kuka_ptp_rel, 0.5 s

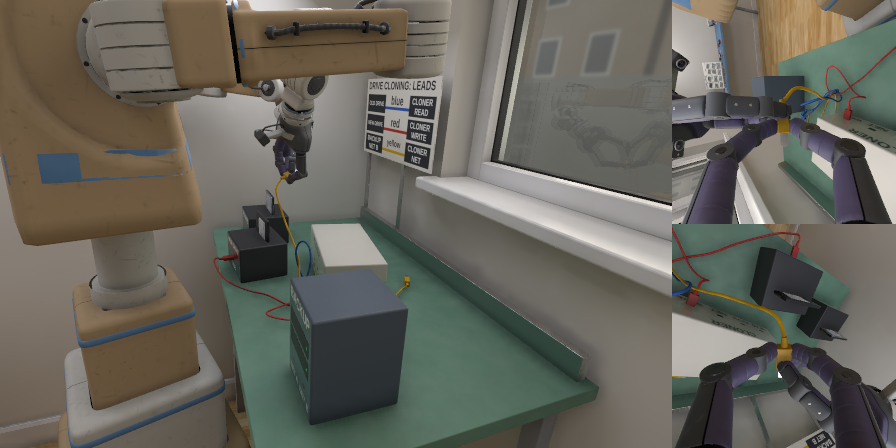R joints 98 21 -83 123 -67 -5 96, 330 -7 274, 14 51 -85, -16 86 49, 9, tips 0 -13 145, 0 13 146. L joints 89 26 -93 86 -46 45 55, 347 5 275, -42 -75 -51, 15 50 -85, 7, tips 0 12 146, 0 -12 146. Torso joints 507. Base. Camera -65 -727 446, 56 76 -33, 81 -58 4

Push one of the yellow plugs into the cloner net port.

R: PTP_REL {A1 0.07, A2 -0.06, A3 0.05, A4 -0.02, A5 -0.04, A6 0.07, A7 0.08}
R: GRIP(0.0)
L: GRIP(22.2)
L: SET_thumb({thumb_x 0.0, thumb_y 18.1, thumb_z 3.6})
L: SET_index({index_x 0.0, index_y -19.0, index_z 4.3})
